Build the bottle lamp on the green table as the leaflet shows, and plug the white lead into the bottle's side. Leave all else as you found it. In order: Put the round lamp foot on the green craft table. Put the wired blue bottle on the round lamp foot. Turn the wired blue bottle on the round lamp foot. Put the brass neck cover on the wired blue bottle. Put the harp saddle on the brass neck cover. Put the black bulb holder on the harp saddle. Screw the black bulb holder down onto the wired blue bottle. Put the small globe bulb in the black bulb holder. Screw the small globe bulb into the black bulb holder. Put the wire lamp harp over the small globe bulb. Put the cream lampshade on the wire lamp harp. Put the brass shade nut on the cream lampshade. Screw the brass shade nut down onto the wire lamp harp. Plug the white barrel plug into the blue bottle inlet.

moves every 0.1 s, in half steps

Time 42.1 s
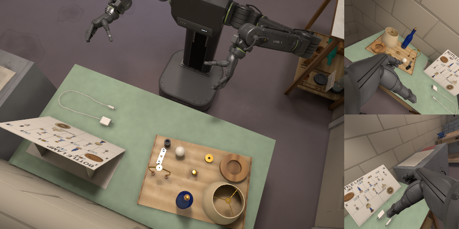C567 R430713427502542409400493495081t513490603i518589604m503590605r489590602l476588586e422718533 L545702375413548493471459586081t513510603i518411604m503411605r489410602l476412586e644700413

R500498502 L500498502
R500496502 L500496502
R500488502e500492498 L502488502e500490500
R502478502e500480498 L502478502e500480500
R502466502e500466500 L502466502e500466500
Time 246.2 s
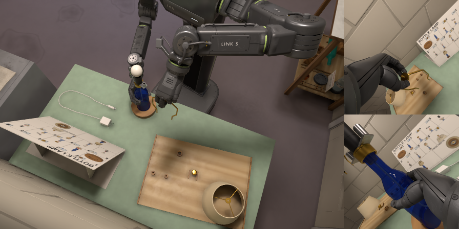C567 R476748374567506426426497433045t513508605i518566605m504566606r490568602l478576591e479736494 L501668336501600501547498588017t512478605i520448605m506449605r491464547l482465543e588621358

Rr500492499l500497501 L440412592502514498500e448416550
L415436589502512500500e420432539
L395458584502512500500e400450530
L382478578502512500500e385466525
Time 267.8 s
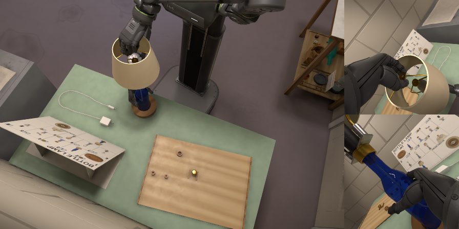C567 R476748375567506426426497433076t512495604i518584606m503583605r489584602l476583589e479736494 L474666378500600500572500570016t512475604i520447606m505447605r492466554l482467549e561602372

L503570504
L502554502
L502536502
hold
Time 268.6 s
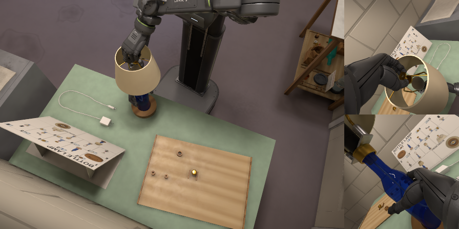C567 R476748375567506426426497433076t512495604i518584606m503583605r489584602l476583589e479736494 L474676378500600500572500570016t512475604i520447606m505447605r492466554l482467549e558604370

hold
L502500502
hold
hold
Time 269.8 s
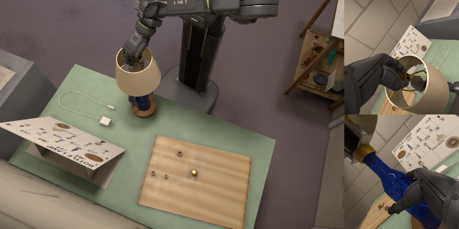C567 R476748375567506426426497433076t512495604i518584606m503583605r489584602l476583589e479736494 L475678378500600500572500570016t512475604i520447606m505447605r492466554l482467549e557605369

L500502502
Li500499499m501499500
hold
hold
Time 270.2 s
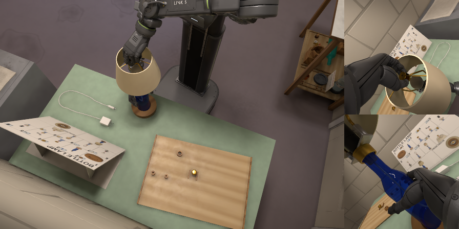C567 R476748375567506426426497433076t512495604i518584606m503583605r489584602l476583589e479736494 L474679378500600500572500570016t512475604i520447605m506446605r492466554l482467549e557605369

hold
Lt500501501i500498501m500499500
L502498502t500505501i500495501m500495500r500500501l500500501
Lt500509500i500491500m500491500
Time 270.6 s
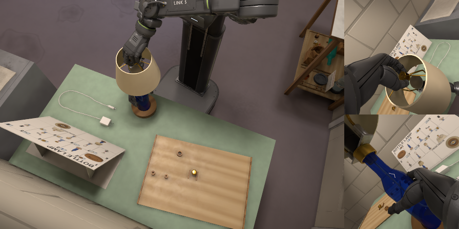C567 R476748375567506426426497433076t512495604i518584606m503583605r489584602l476583589e479736494 L474679378500600500572500570021t512477605i520444606m506443605r492466555l482467549e557605369

Lt500510500i500491500m500491500
Li500492500m500492500
Li500494500
Li500496500m500498500
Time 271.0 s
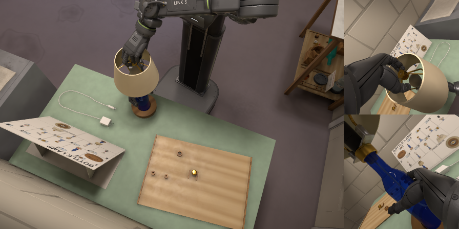C567 R476748375567506426426497433076t512495604i518584606m503583605r489584602l476583589e479736494 L475678378500600500572500570039t512486604i520434605m506434605r492466555l482467550e557605369

Li500498500m500501500
hold
hold
Li500501500
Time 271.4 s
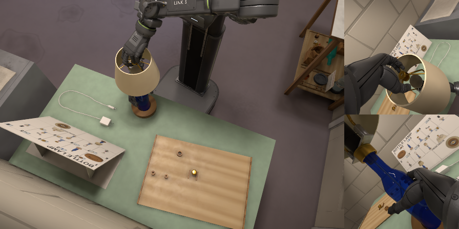C567 R476748375567506426426497433076t512495604i518584606m503583605r489584602l476583589e479736494 L475678378500600500572500570039t512486604i520434605m505435605r492466555l482467550e557605369

hold
hold
Li500501500
hold
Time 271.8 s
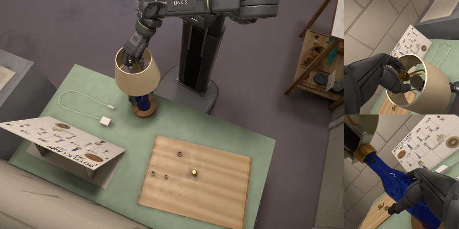C567 R476748375567506426426497433076t512495604i518584606m503583605r489584602l476583589e479736494 L475678378500600500572500570038t512486604i520435605m505436605r492466555l482467550e557605369

Lt501494500i500506500m500505500
Lt501490500i500508500
Lt500495500i500505500m500505500
Lt500496500i500506500m500505500
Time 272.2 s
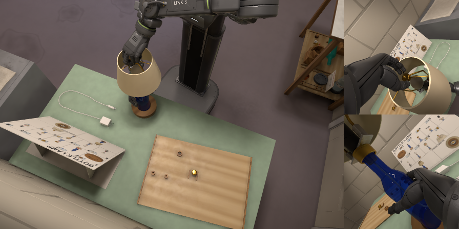C567 R476748375567506426426497433076t512495604i518584606m503583605r489584602l476583589e479736494 L474678378500600500572500570025t513479604i520442605m505440605r492466555l482467550e557605369

Li500502500m500503500
Lt500496499i500503499m500502499
Lt500499500i500501500m500502500
Lt500498500i500502500m500501500
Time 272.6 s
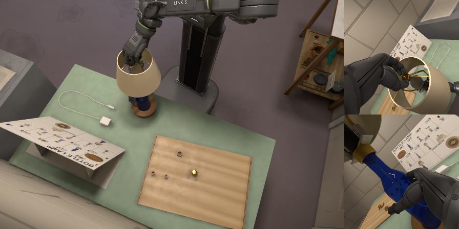C567 R476748375567506426426497433076t512495604i518584606m503583605r489584602l476583589e479736494 L475678378500600500572500570020t513477604i520445605m505444605r492466555l482467550e557605369

Lt500495499i500503500m500503500r500500499l501500499
Lt500499500i500501500m500501500r500500501l501500500
Li500499500
Lr500500501
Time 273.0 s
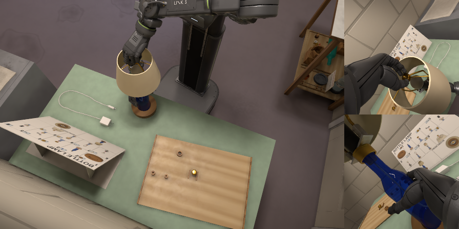C567 R476748375567506426426497433076t512495604i518584606m503583605r489584602l476583589e479736494 L475678378500600500572500570017t513475604i520446605m505446605r492466556l483467550e557605369

L502496502
hold
L503496504
hold
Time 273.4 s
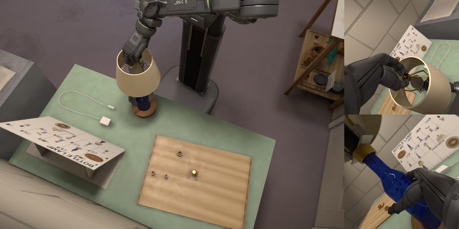C567 R476748375567506426426497433076t512495604i518584606m503583605r489584602l476583589e479736494 L475678378500600500572500570018t513476604i520445605m505446605r492466556l483467550e557605369

hold
hold
hold
hold
L502472502
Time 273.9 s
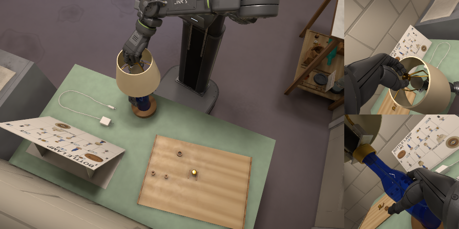C567 R476748375567506426426497433076t512495604i518584606m503583605r489584602l476583589e479736494 L475678378500600500572500570018t513476604i520445605m505446605r492466556l483467550e557605369

L506450497t500503500i500497500m500497500e524486510
L523440471500496502500t500509500i500491500m500491500
L546448443500490502500t500511500i500490500m500489500
L568466416500486500500
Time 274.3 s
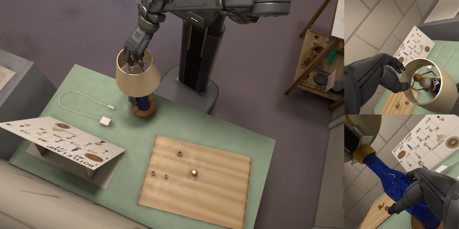C567 R476748375567505426426497433076t512495604i518584606m503583605r489584602l476583589e479736494 L479669372499600500570500572035t513484604i520437605m505436605r492466556l483467550e564604370

L581484398500484500500e593524475
L588494391500482498500m500499500e595530477
L588500391500482500500e596546470
L588510392498484500500e593562465
